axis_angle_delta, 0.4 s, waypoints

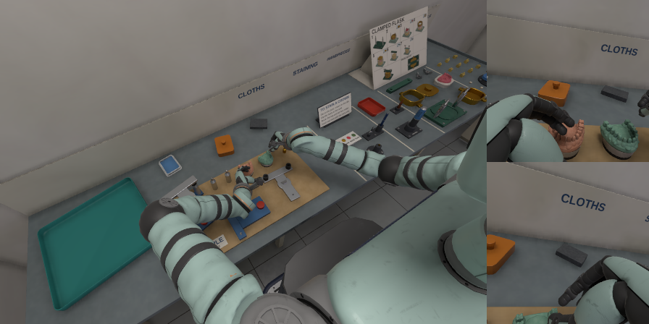R 550 -114 105, 25 40 -88, 86 -52 0, 5, tips 13 27 104, 13 52 105, 6 37 62. L 491 6 86, 19 -78 -60, -97 -25 1, 51, tips 13 -9 105, 20 -72 106, 6 -72 105. Base. Camera 63 234 827, 54 -24 -80, -50 -86 -8

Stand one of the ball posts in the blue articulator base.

right position: 0.0 0.0 0.0; gripper: 0.5; thumb: 0.0 0.0 0.0; index: 0.0 0.0 0.0; middle: 0.0 0.0 0.0
left position: 1.1 2.7 0.4; rotation: -0.02 -0.01 1.00 16.5; gripper: 1.8; thumb: 0.2 -2.8 -0.6; index: -0.1 1.8 -0.2; middle: 0.0 1.9 -0.3
base: 0.0 0.0 0.0
